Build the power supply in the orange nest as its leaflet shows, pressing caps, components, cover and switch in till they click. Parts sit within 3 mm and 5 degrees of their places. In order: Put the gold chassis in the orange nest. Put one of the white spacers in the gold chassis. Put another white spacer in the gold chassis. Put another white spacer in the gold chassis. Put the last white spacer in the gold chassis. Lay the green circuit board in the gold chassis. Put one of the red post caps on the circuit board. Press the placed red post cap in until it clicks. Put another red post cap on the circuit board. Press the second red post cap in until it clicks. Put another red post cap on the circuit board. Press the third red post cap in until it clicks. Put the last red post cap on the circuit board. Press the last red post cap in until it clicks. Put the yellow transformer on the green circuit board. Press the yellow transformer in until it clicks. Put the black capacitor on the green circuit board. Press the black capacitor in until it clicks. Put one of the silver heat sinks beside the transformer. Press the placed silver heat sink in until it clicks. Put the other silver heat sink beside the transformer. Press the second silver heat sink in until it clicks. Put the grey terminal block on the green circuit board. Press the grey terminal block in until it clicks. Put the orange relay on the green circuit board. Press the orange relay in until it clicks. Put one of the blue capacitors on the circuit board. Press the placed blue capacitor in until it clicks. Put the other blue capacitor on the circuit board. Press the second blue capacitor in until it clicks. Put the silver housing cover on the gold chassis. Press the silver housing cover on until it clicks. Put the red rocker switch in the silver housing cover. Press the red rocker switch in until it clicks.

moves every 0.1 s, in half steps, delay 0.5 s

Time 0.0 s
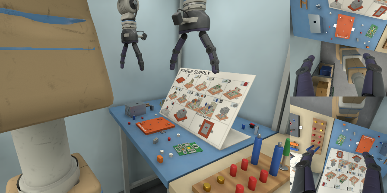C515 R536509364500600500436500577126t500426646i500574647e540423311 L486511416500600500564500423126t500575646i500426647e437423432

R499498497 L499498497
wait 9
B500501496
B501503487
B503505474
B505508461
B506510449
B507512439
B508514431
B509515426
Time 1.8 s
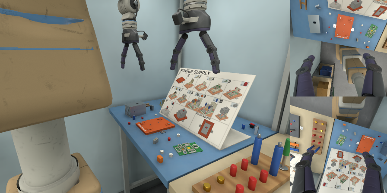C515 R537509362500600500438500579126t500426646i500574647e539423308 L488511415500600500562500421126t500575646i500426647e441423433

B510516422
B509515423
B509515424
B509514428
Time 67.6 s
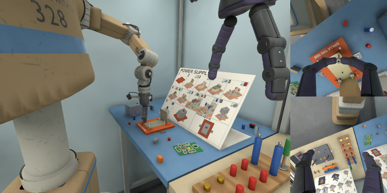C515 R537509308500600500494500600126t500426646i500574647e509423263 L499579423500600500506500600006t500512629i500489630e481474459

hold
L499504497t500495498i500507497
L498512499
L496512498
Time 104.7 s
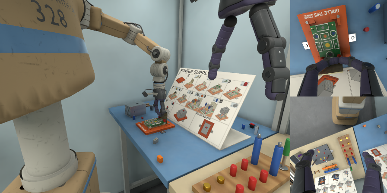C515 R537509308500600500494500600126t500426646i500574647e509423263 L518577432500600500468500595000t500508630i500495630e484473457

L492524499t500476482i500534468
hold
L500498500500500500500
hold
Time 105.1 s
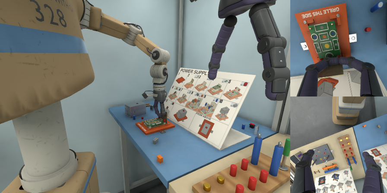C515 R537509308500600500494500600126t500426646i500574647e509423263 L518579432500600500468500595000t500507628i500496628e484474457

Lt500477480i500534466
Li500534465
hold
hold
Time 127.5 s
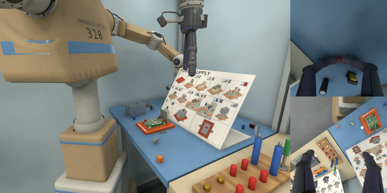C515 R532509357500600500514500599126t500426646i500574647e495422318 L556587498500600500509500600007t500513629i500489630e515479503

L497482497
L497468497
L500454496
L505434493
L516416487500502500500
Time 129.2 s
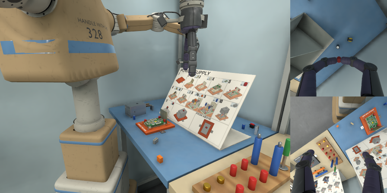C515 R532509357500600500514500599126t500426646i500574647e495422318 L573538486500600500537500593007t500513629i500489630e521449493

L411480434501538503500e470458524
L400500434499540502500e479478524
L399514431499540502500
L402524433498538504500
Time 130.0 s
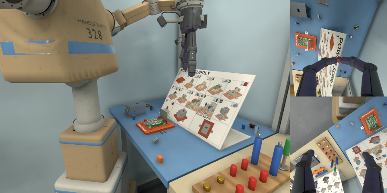C515 R532509357500600500514500599126t500426646i500574647e495422318 L554515461501600501580498560007t500513629i500489630e514430496

L420556427498534504500e533530436
L424562427499532502500e536546424
L431566426499530502500
L436572425498530499500
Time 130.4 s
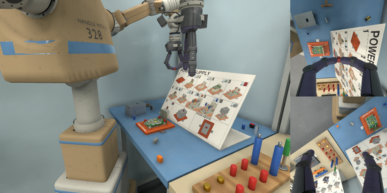C515 R532509357500600500514500599126t500426646i500574647e495422318 L535523448501600501594498535007t500513629i500489630e517433492

L445576429498524499500
L452584434498518499500
L460590440500510500500
L468594447
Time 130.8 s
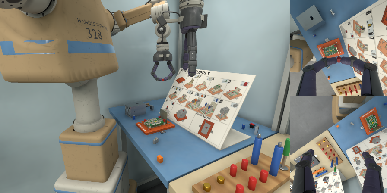C515 R532509357500600500514500599126t500426646i500574647e495422318 L521534435500600501599500514006t500513629i500489630e522438480

L480592465498502499500e491578455
L490580483e490564476
L496560494e493546491
L498538499e496528498
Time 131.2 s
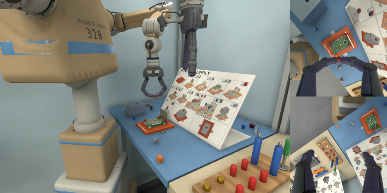C515 R532509356500600500514500599126t500426646i500574647e495422318 L508554418500600501600500495006t500513629i500489630e526456456

L499514502
hold
hold
hold
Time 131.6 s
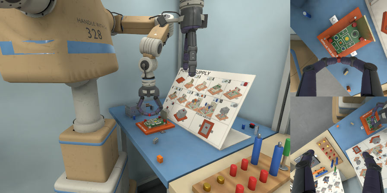C515 R532509356500600500514500599126t500426646i500574647e495422318 L504573411500600501600500493006t500513629i500489630e524471448

hold
Li500508496
L498498504
hold
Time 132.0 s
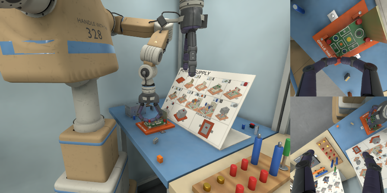C515 R532509356500600500514500599126t500426646i500574647e495422318 L504576411500600500600500493006t500513629i500489630e523472448

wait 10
L497502501496498500500
L497508501491498501500
L499510502493500501500
L499508502
L497506501
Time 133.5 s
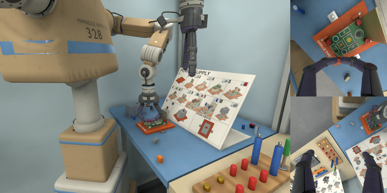C515 R532509356500600500514500599126t500426646i500574647e495422318 L505576412500600500600500493006t500513629i500490630e523472448

L497504501
L497502501
L497502501
hold
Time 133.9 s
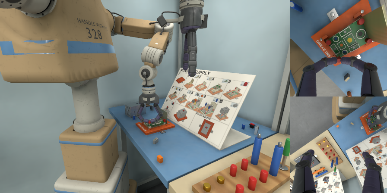C515 R532509357500600500514500599126t500426646i500574647e495422318 L505578412499600496600500494006t500513629i500490630e524474451

hold
hold
L498496499t500498499i500504498
Lt500499500i500501500
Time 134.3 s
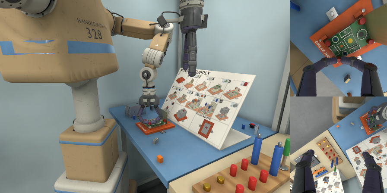C515 R532509356500600500514500599126t500426646i500574647e495422318 L504579412499600496600501494006t500513629i500490630e524475452

Lt500502500i500498500
L497496501t500504500i500496500
L497490501503500499500t500505499i500496499
L499484502505500498500
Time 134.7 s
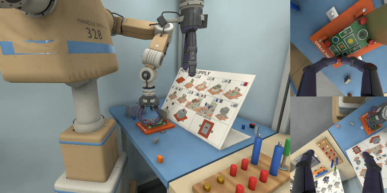C515 R532509356500600500514500599126t500426646i500574647e495422318 L504579412499600496600501494006t500513630i500490630e524475451

L499484502507500499500t500501500i500497500
L498486499t500493501i500504501
L498492499t500494501
L497498501t500495500
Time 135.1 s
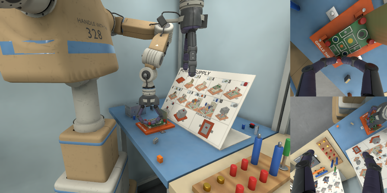C515 R532509356500600500514500599126t500426646i500574647e495422318 L504579412500600497600500494013t500516630i500486630e524474451

Lt500496500i500505500
Li500505500
Lt500497500i500505500
Lt500496500i500505500
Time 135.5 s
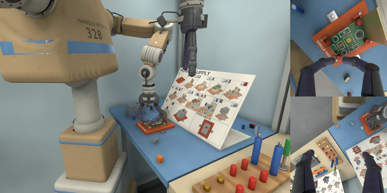C515 R532509356500600500514500599126t500426646i500574647e495422318 L505576412500600500600500494010t500513630i500487631e524472449

Lt500496500
Lt500496500
Lt500499498i500505497
Lt500499498
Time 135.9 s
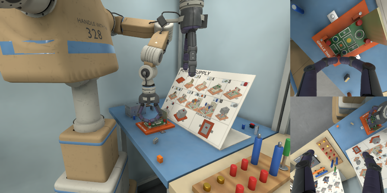C515 R532509356500600500514500599126t500426646i500574647e495422318 L505577412500600500600500494000t500509630i500492631e524473449

Lt500499498
L497502501t500498499
L497506501
L497510501
L497514501
L497516503t500488493i500518488
L497520503t500480485i500530474
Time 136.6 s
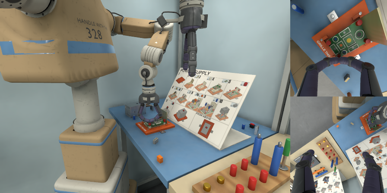C515 R532509356500600500514500599126t500426646i500574647e495422318 L505577412500600500600500494000t500508630i500495631e523473449

L497524503t500475479i500535464
L498524504t500477482i500535467
L498524506502500501500i500535468
hold
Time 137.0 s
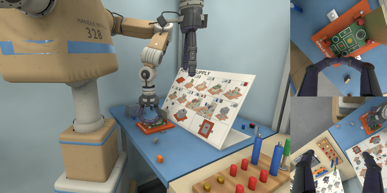C515 R532509356500600500514500599126t500426646i500574647e495422318 L505578412500600500600500494000t500508629i500495629e523474449

hold
L498502504t500480486i500533473
L499484502t500490494i500519488
L501470507500492500500t500504501i500498500
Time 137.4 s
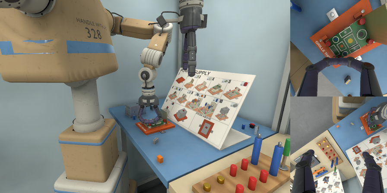C515 R532509356500600500514500599126t500426646i500574647e495423319 L504579412500600499600500494000t500506626i500495627e523475449

L500460515500482500500t500507502i500492502
L508454538500460500500t500517503i500480502
L516448559500438500500t500518502i500480502e514462565
L527452570500426500500
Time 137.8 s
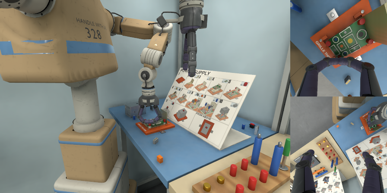C515 R532510356500600500514500599126t500426646i500574647e495423319 L504578412500600500600500494000t500506628i500496629e523474449

L531460570500422500500
L535464571502418501500
L536468569501420503500
L536472563500432500500
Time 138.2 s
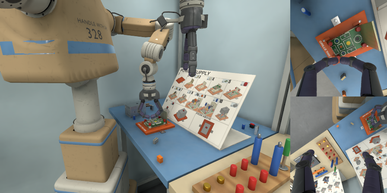C515 R532509356500600500514500599126t500426646i500574647e495422318 L506572416500600500600500509007t500513630i500489630e525470454

Re503502503 L534476558500442500500e487478566
L526482541500460500500
L517488527502478501500
hold
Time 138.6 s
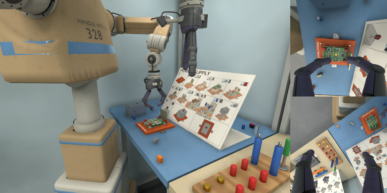C515 R532509357500600500514500599126t500426646i500574647e495423318 L514562432500600500574500567036t500527631i500474631e526462477

L501496503
hold
hold
hold
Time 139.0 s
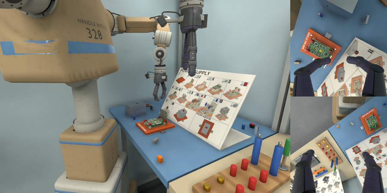C515 R532509357500600500514500599126t500426646i500574647e495422318 L521558443499600499545501589036t500527631i500474631e524458488

hold
L497498497
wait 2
L496498498
hold
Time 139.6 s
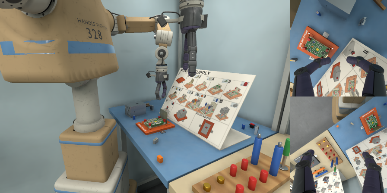C515 R532509357500600500514500599126t500426646i500574647e495422318 L522558444499600500544500590036t500527631i500474631e524458488

hold
B500500495
B499499481
B499497463
B499496449
B499495446
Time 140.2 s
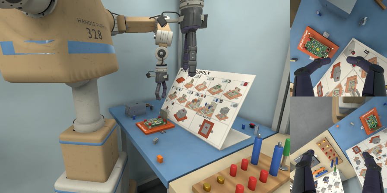C515 R532509357500600500514500599126t500426646i500574647e495422318 L521558444499600500544500590036t500527631i500474631e524458487

B498496452
B499497468
hold
hold
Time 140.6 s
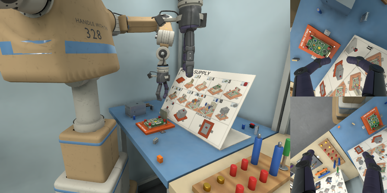C515 R528509350500600500522500598126t500426646i500574647e486422312 L524558437499600500551500586036t500527631i500474631e532458478

hold
hold
hold
L499480502
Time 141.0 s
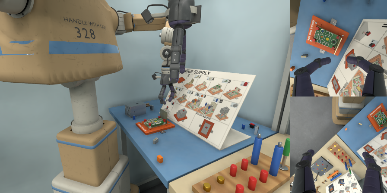C515 R520509337500600500533500594126t500426646i500574647e477422307 L527558424500600501560500580036t500527631i500474631e538458467

L503460508
L516434520
L528412531
L538404538
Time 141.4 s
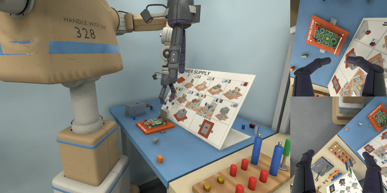C515 R521509338500600500533500594126t500426646i500574647e477422307 L527558425499600501560500580036t500527631i500474631e538458467

L544406545
L552412548502498501500e469438548
L555418549502496501500e467438538
L560422553e469452533
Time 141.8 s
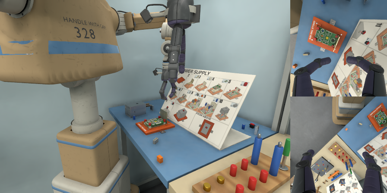C515 R521509337500600500533500594126t500426646i500574647e477422307 L529550427500600500560500580036t500527631i500474631e537453471

L563430557501496498500e472460525
L569440564e476464516
L572450567503496499500e484476506
L572466571e496492500
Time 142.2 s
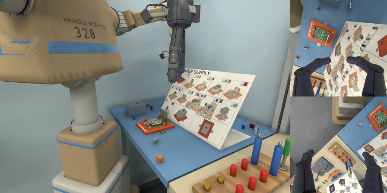C515 R521509338500600500533500594126t500426646i500574647e477423307 L541529437499600500560500580036t500527631i500474631e530437486

L572482576503496499500e505502493
L568506581e509512495
L560528584501496498500e518528494
L548548583
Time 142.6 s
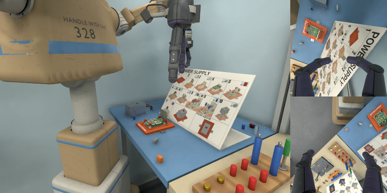C515 R521509338500600500533500594126t500426646i500574647e477423307 L555516450500600500558501582036t500527631i500474631e524430492

L534564579503496497500
L521578574503496497500e517560511
L511586567e512568518
L500592561501496498500e506572522
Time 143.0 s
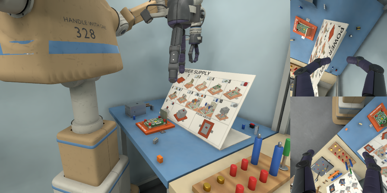C515 R521509338500600500533500594126t500426646i500574647e477422307 L571514466499600499556501583036t500527631i500474631e525432492

L491594557e501572524
L482594553e497572523
L476596551501498498500e494568519
L472594545501496498500e491564516
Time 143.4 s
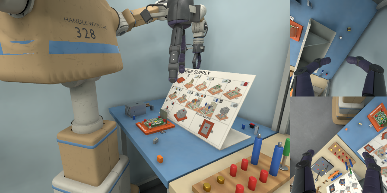C515 R521509338500600500533500594126t500426646i500574647e477422307 L578528483499600500554501584036t500527631i500474631e528444496

L468592541e490556513
L468582534
L472566525
L482548512
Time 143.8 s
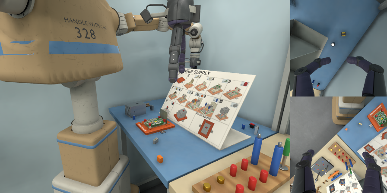C515 R521509338500600500533500594126t500426646i500574647e477422307 L577549495499600500552501585036t500527631i500474631e527458501

L492530503
L496512498
hold
hold
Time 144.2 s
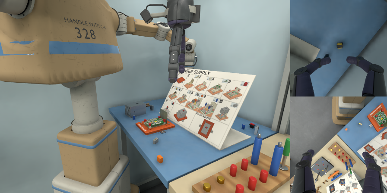C515 R521509338500600500533500594126t500426646i500574647e477423307 L572566503499600500551500586036t500527631i500474631e525466503

hold
hold
L497494497
L498492495
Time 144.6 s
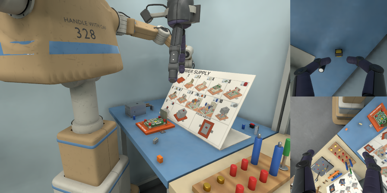C515 R521509338500600500533500594126t500426646i500574647e477423307 L570575505500600500551500586036t500527631i500474631e525471503

hold
hold
hold
hold
hold
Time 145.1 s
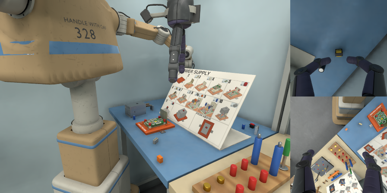C515 R521509338500600500533500594126t500426646i500574647e477423307 L570574505500600500551500586036t500527631i500474631e525471503

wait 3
L496504500501498498500
L496512500501496498500
L496522500
L496528498
L497528497
L496524498t500493500i500505500
L496516498
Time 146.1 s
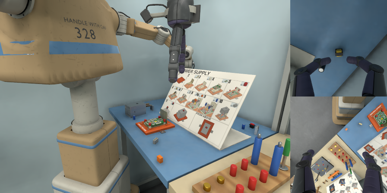C515 R521509338500600500533500594126t500426646i500574647e477423307 L570575505500600500550500587036t500527631i500474631e525471503

L496510500i500505500
Li500505500
L496498498i500505500
Lt500498500i500505500
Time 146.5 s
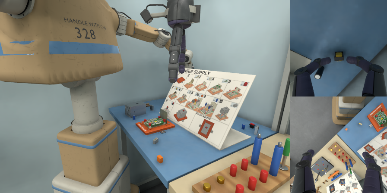C515 R521509338500600500533500594126t500426646i500574647e477423307 L570582505500600500549500587035t500526631i500475631e526477500

Lt500497500i500503500
Lt500500498i500503498
Lt500497497i500507496
L496498498t500494495i500512493
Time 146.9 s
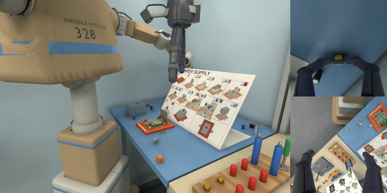C515 R521509338500600500533500594126t500426646i500574647e477423307 L570584505501600500549500587023t500520631i500481631e526478499

L496498498
Lt500492497i500512495
Li500511495
hold
hold
